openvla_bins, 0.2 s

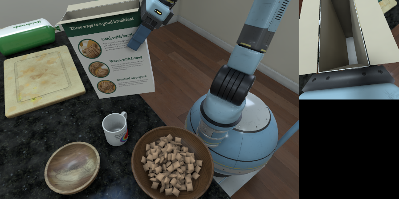R -42 -169 529, -56 57 60, -3 -73 68, 60. Camera 1534, 1 -67 -74

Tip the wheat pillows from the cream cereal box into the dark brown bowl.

114 114 153 125 93 116 142
